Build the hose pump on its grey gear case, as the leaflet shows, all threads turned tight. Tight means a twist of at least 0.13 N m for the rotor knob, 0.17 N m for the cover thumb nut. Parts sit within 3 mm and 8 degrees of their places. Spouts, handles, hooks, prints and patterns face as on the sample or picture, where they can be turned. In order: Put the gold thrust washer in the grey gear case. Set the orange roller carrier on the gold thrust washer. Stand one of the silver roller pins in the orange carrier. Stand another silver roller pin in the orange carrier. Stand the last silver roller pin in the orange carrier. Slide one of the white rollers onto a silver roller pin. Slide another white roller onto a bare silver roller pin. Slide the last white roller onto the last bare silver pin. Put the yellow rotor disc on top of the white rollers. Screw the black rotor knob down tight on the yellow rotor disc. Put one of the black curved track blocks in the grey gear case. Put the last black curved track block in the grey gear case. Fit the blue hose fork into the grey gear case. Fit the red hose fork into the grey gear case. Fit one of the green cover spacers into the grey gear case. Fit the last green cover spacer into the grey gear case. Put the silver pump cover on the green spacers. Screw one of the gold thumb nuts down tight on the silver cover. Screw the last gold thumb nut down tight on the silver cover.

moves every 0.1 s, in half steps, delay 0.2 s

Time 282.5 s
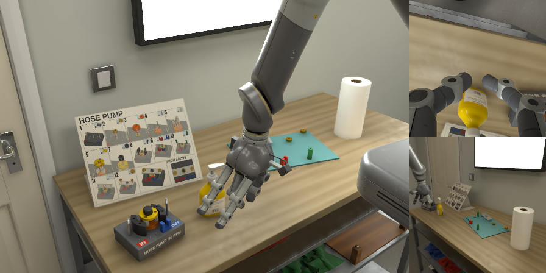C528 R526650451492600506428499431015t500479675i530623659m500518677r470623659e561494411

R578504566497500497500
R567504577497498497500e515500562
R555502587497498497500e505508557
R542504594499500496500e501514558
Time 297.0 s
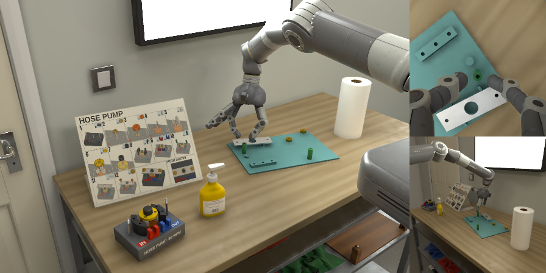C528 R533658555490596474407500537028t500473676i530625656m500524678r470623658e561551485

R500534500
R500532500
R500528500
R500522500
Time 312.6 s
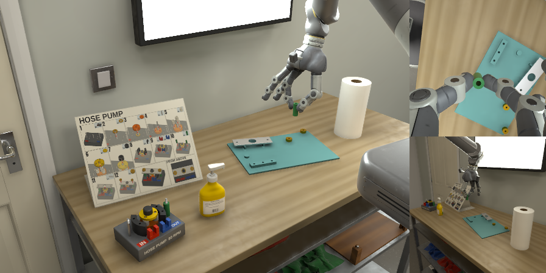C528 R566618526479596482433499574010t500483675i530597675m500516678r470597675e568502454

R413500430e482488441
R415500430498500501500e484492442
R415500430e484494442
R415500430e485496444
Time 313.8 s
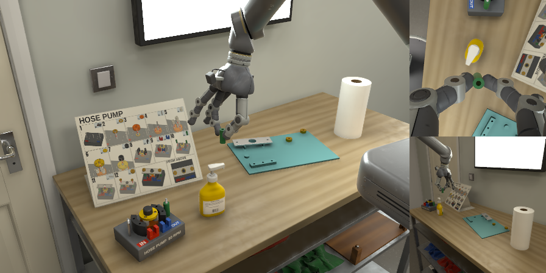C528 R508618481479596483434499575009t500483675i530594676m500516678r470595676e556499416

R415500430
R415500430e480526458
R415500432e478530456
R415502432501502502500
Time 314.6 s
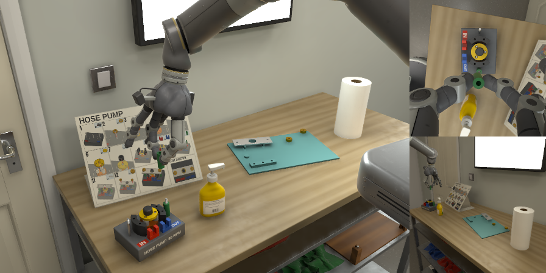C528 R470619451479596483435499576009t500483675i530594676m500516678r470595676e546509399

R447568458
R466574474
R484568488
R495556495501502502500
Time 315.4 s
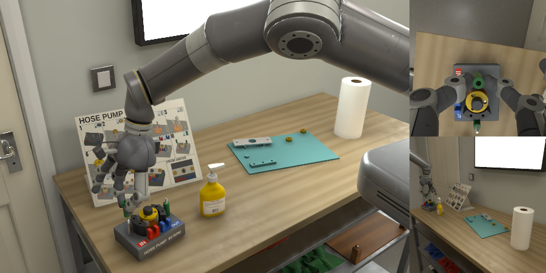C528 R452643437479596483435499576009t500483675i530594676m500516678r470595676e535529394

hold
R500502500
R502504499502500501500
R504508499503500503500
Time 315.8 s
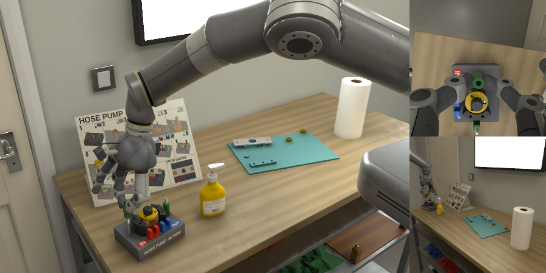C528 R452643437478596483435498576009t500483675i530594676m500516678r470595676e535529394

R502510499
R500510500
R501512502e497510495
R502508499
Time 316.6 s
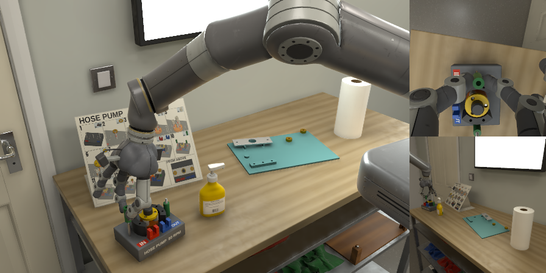C528 R452646436477596485435497576009t500483675i530594676m500516678r470595676e534530393

R500508500
R500520500
R500530500
R500534500
R500532500
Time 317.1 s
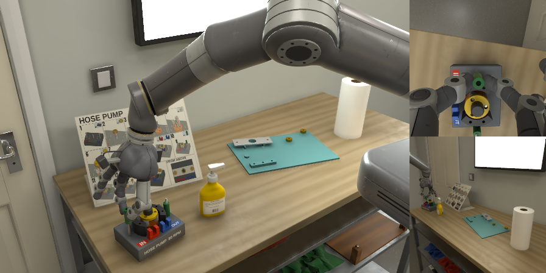C528 R452648437477596485435497576009t500483675i530594676m500516678r470595676e534532393

R501528502
R502524499
R502518499
R500510500
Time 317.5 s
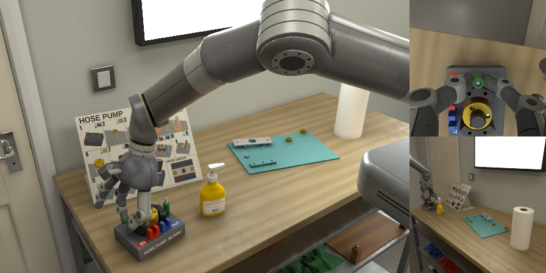C528 R452656437477596485435497576009t500483675i530594676m500516678r470595676e532536394

R500504500
hold
hold
Rt500505498m500491497
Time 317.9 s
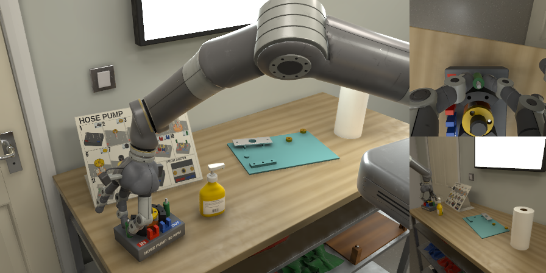C528 R452658437477596485435497576009t500483675i530594676m500516678r470595676e531537395

R500498500t500499500m500499500
Rt500499500m500501500
Rt500498500m500503500
Rt500497500m500503500
R501496502t500491500i500509496m500508500r500508496
R502476501t500491500i500519490r500517491e506490492
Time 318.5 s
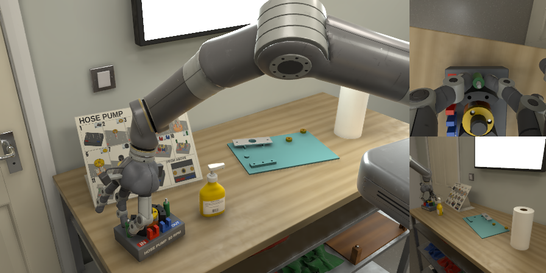C528 R452658436477596485435497576015t500481676i530594676m500519678r470595676e531537395

R502450501i500520488r500517490
R507424504498502501500i500516489r500516489
R515410517498504501500i500512491m500501500r500514490
R530412533498506501500i500509493m500501500r500510492e528440505
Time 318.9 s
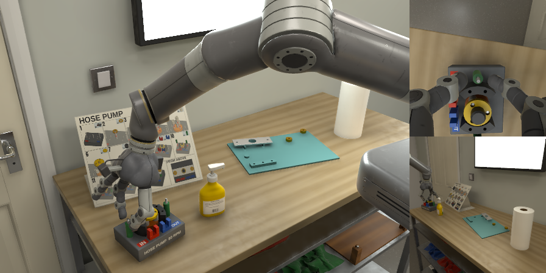C528 R452651437477596485435496576030t500472676i530613666m500526678r470611667e533534393

R544422548498508501500r500506495e530442513
R556442561497508503500e528446526
R565460573497506503500i500501499e524454535
R571476578496506501500i500501499r500505496e519462540
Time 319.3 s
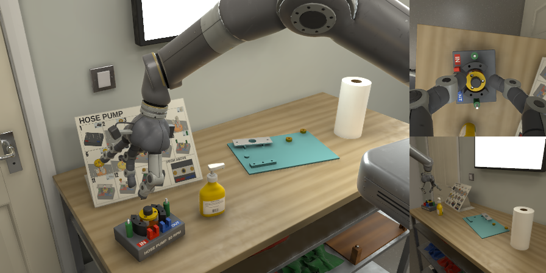C528 R460632445474595485439496580032t500472676i530624658m500526678r470621660e539520395

R571488580496508501500e516470543
R571496580496510501500r500502498e513476546
R573500580496508501500e511480549
R573500580497508503500e512482551
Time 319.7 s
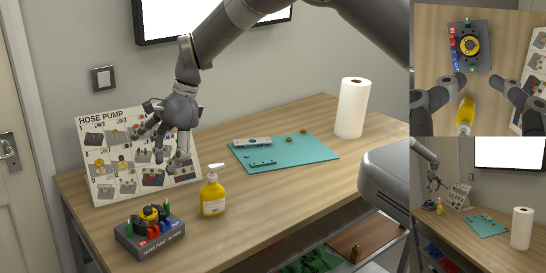C528 R476628462471594484444497583032t500472676i530624657m500527678r470625657e544511403

R571500580499510502500e512486551
R569498581499510502500e510490553
R568500581497508503500e507496558
R567500586497510503500e507500562
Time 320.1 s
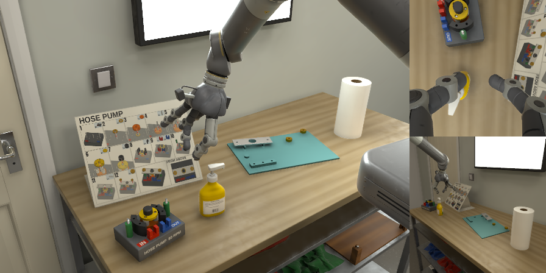C528 R492628479468593484450497587032t500472676i530625657m500527678r470624657e547507414

R563500589497510503500e507504564
R561500587497510503500e508508566
R559500590499510502500e508510566
R556500593499510502500e510514568
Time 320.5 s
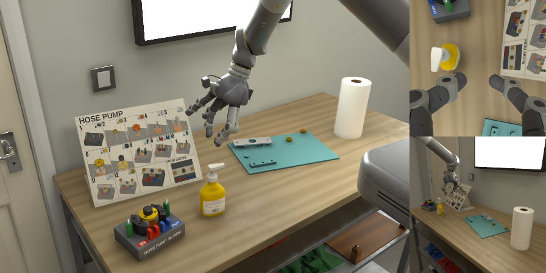C528 R507628498464592484457498590032t500472676i530625657m500527678r470624657e549507428

R554500591499510504500e511520572
R552502594499510504500e513522571
R548500595499510504500e514526573
R546500595497510505500e518530574
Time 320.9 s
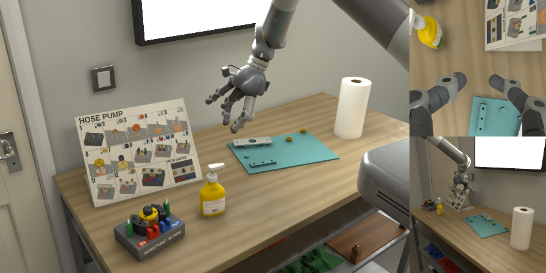C528 R519628518460591486464499593032t500472676i530625657m500527678r470624657e552510443

R546500595499508504500e522532575
R547502597499510504500e524536574
R545504598499510504500
R544516594499510504500
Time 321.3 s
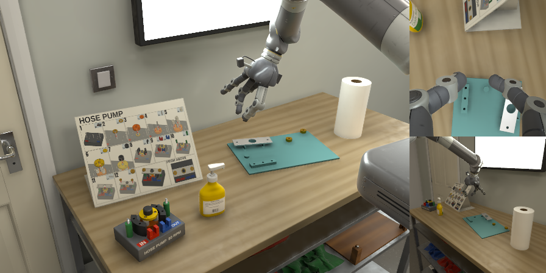C528 R529628536457589487469499595032t500472676i530625657m500527678r470624657e556517460

R544528592499508504500
R539546585501508504500
R534562574501510504500e525570562
R528580557501510504500e518576553
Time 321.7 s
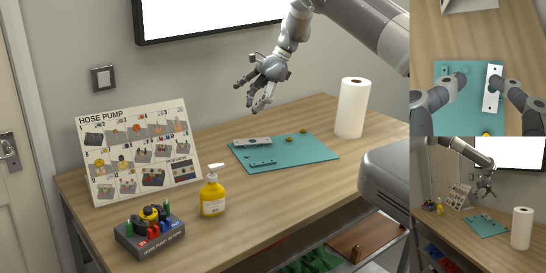C528 R540632559453588488476500597032t500472676i530625657m500527678r470624657e564527477

R519590540501508504500e518572545
R511588524501506504500e512562530
R505578511501506504500e505552519
R501562504501506502500
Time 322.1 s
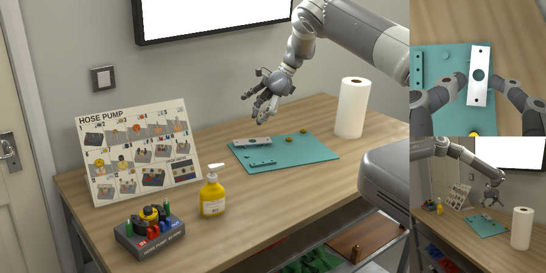C528 R546650571451586490481501598032t500472676i530625657m500527678r470624657e570543489

R500546500
R500524500
hold
hold
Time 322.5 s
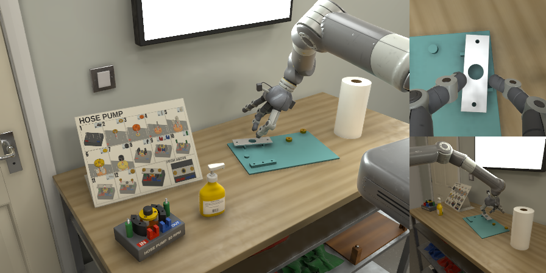C528 R547662572449586491484501599032t500472676i530625657m500527678r470624657e571553493

hold
hold
hold
R499514498
R499526498
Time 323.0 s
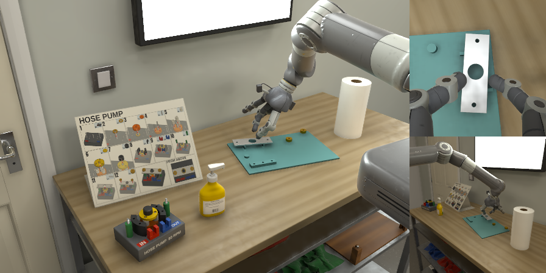C528 R546663572449586492484500599032t500472676i530625657m500527678r470624657e571554493

R500528500500502500500
R500522500
R500512500
hold
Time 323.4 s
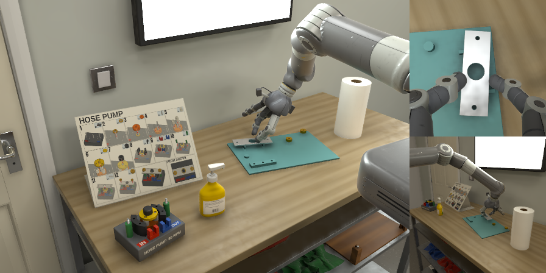C528 R546667572449586492485500599032t500472676i530625657m500527678r470624657e571556493

R500500500
hold
Rt500504500m500495500
hold
Rt500504500m500495500
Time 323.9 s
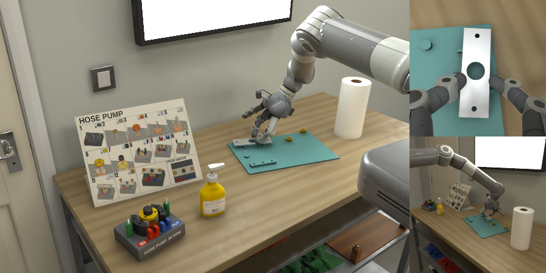C528 R546668572449586492485500599032t500472676i530625657m500527678r470624657e571557494

R502500499t500504500m500494500
Rt500504500m500494500
Rt500504500m500494499
Rt500503499m500493497
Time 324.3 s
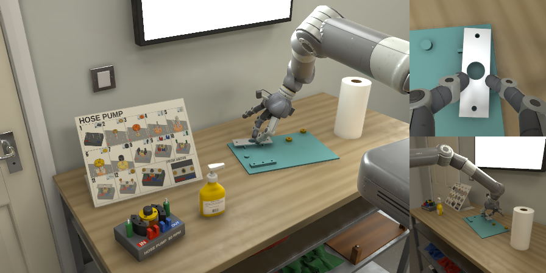C528 R546668572449586492485500599022t500476676i530625657m500521679r470624657e571557494

Rt500511496i500495504m500482492r500495504
Rt500519492i500493506m500471486r500493506
Rt500521491i500493506m500468484r500492506
Ri500492506r500492506
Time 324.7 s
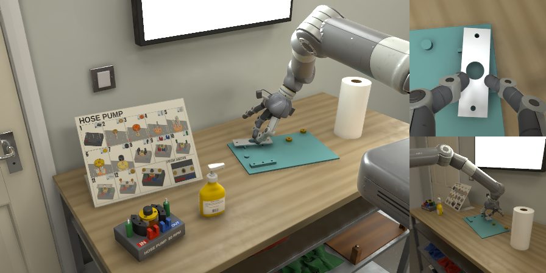C528 R547668572449586492485500599021t500476676i530622659m500520679r470622659e571557494

Ri500492506r500492506
Ri500492506r500492505
Ri500492505r500492505
Ri500492505r500492505
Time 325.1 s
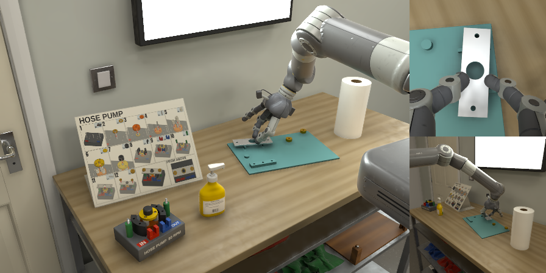C528 R547668572449586492485500599021t500476676i530613667m500520678r470612667e571557494

R500500500i500493504r500492505
R500488500i500493504r500492505
R500470500t500519492m500471486r500493503
R498452501501498502500t500516494i500496502m500475489
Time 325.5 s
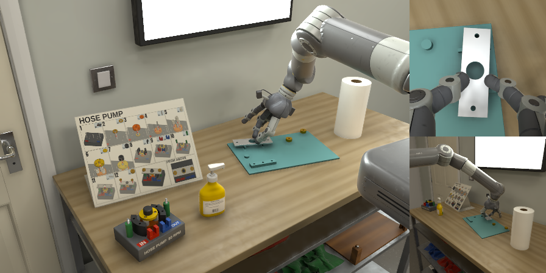C528 R547668571449586492485500599021t500476676i530603672m500520679r470602673e571557494

R499440498t500511496i500496502m500483493r500496501e495466489
R500428500500496500500t500512495i500497501m500481492r500497501
R498418499499494498500t500514495m500478491
R494406493500492500500t500516494i500498500m500475489r500499500
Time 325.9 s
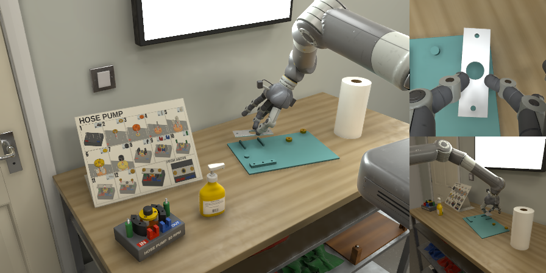C528 R546657571449586492484500599021t500476676i530598675m500520679r470595676e571551492

R490400484500492500500t500518493i500498501m500472487
R481402470498492501500t500520492m500469485r500501500e489438466
R471412456498490501500t500521491m500468484
R459428441498488501500
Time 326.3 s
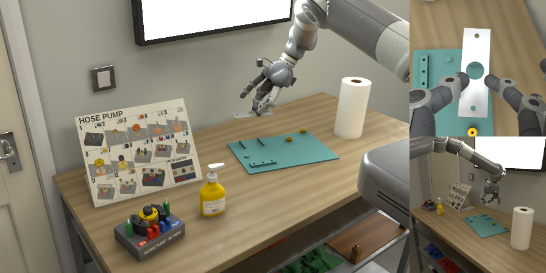C528 R545636569450586490479499598021t500476676i530595676m500520679r470594676e571538487

R453444428499490498500
R448462417499490498500
R443478412498488501500e471460437
R441490412498488501500e471470439
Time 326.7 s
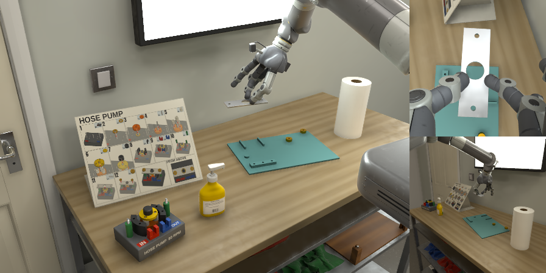C528 R536622555451586486472499596021t500476676i530595677m500520678r470595676e566524476

R443498414498488499500e474472441
R443498412498488499500e476474442
R443498412498488501500e480476443
R443500412500488500500e482478443
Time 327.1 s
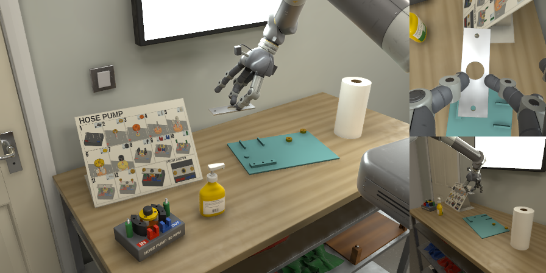C528 R523620536452586482464500593021t500476676i530595677m500520678r470595676e559516462

R445500411500490500500e484480442
R443498412498490501500e487482443
R443498412498488501500e488484447
R443500412500488500500
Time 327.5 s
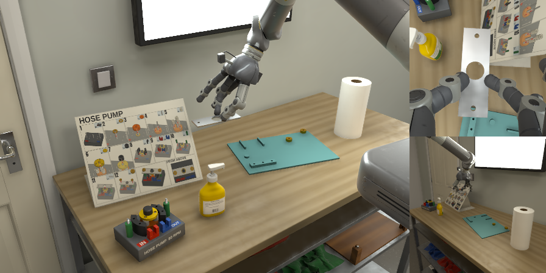C528 R509620516454586478457500590021t500476676i530595677m500520678r470595676e555510449

R445500411500488500500
R442498410498488501500
R443498412498490501500e490494447
R443500414500490500500
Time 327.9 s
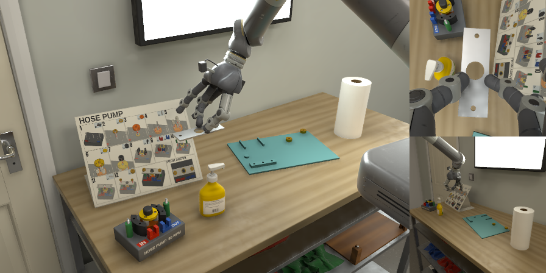C528 R496620497456586474449500586021t500476676i530595677m500520678r470595676e552507437

R445500411500490500500
R445502411500490500500
R445508413500490500500e487506454
R444518416500490500500e482516455
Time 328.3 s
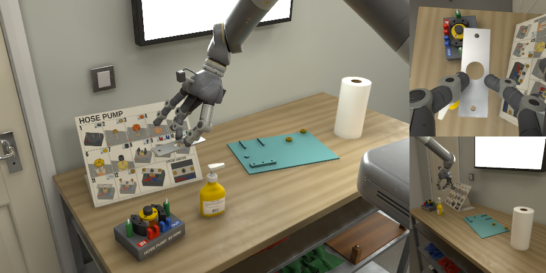C528 R483620477458586470442500582021t500476676i530595677m500520678r470595676e550506426

R446530417500490500500
R453548428498492501500
R463564442498494501500
R474570459501494502500
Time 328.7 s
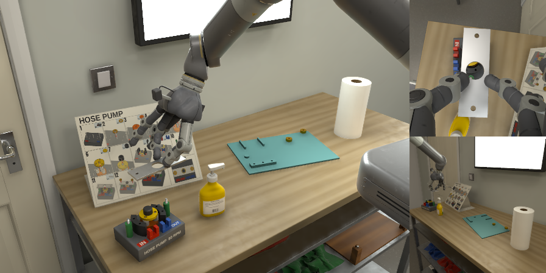C528 R471625459461586467436500577021t500476676i530595677m500520678r470595676e547508417

R485568475501494502500e470542496
R495558491500496500500
R499544496500498500500
R500522500
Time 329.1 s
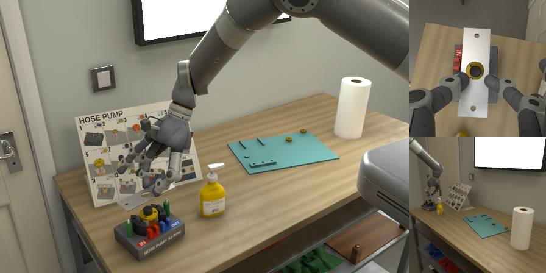C528 R466641451463586465433501574021t500476676i530595677m500520678r470595676e540517415

hold
hold
hold
hold
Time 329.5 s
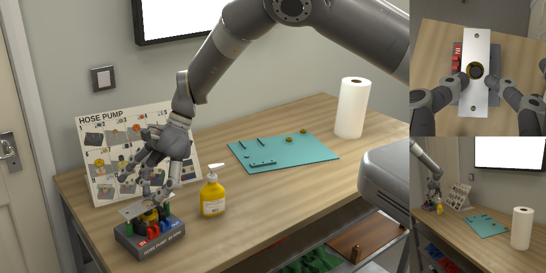C528 R466645451463586465432501574021t500476676i530595677m500520678r470595676e537521416

R501504502
R499508502499498502500
R499510502
R501510502
R501510502
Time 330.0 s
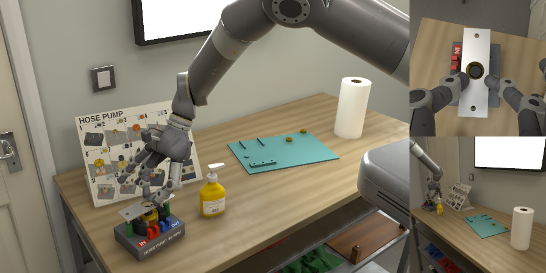C528 R465646451462586464432500573021t500476676i530595677m500520678r470595676e537522416

R500510500
R500510500
R501510502
R502510501
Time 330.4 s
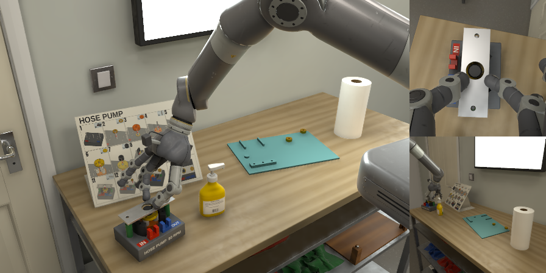C528 R465649451462585464432500573021t500476676i530595677m500520678r470595676e536523417

R502510499
R500510500
R500508500
hold
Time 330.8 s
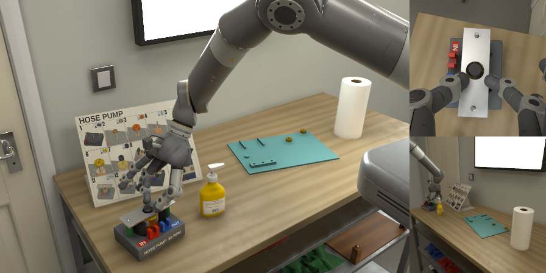C528 R465651451462585464432500573021t500476676i530595677m500520678r470595676e535525418

hold
R500500500i500501499
Rt500515494i500509495m500478490r500509496
Rt500504498i500519490m500494497r500520489
Rt500497500i500522487m500505500r500522486
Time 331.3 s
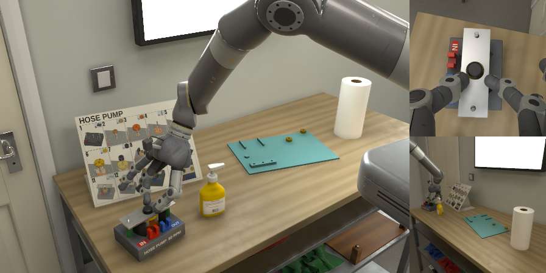C528 R465652451462585464432500573021t500476676i530595676m500520678r470595676e535525418

Ri500517488m500506500r500520486
R500496500t500496500m500507500r500513490
R500490500i500505496m500503500
R500482500i500505496
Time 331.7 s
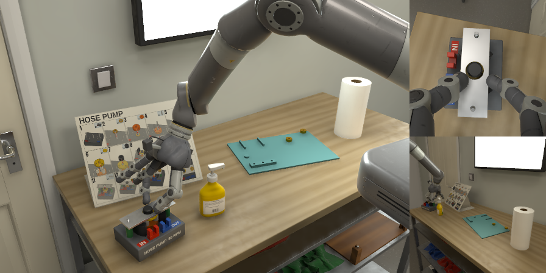C528 R465652451462585464432500573027t500474676i530617663m500524678r470620661e535525418

R500476500t500500501i500505496
R502474499t500501500i500505496
R502484499
R500494500
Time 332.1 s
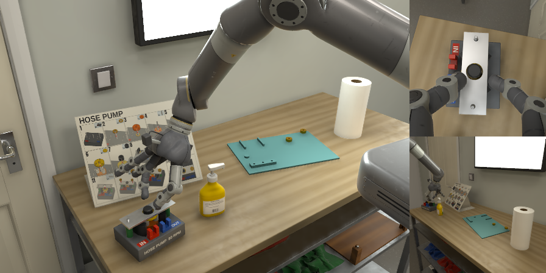C528 R465648451462585464432500573031t500472676i530622660m500526678r470624657e536523418

hold
hold
R503474503t500504500m500496500e506490490
R509448510501500498500t500505500m500495500
R526434528503500495500t500505500m500495500
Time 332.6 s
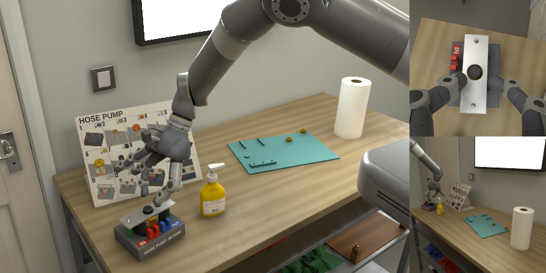C528 R465646451462585464432500573030t500472676i530624657m500526678r470624657e537522417

R542434549505498495500t500501500m500499500
R555448566505498495500t500504499i500498501m500494498r500499500
R564466576505500495500t500502500i500500499m500497500r500500499e520476528
R568482581505500495500t500504499i500499501m500494498r500500499e513486532
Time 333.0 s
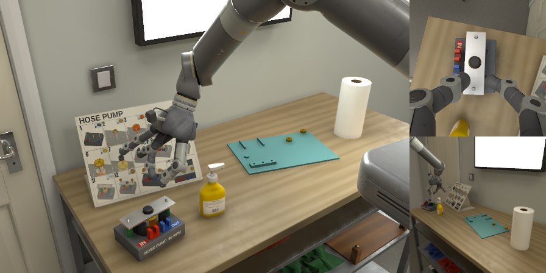C528 R471633457464587466431500573021t500477676i530625657m500521678r470624657e542514417

R568490581505498495500t500501501i500502499m500500501r500504496e510492537
R570496583506498492500t500503499i500499501m500496499r500504496
R571498585506500492500t500499500i500500499m500502501r500505496
R570498583506500492500t500499500i500501499
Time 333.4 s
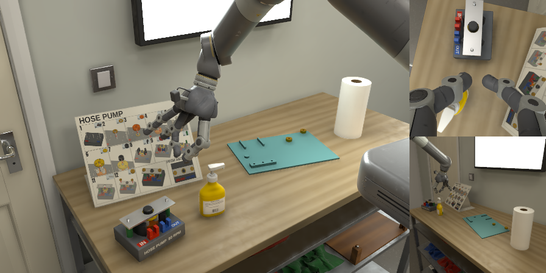C528 R486628474468590470431500572014t500480675i530624657m500516677r470619662e546509424

R568500581506500492500e506504538
R568500581507500494500i500501500r500504496e504508536
R570500583509500494500e506508538
R570500583508500492500e507508542
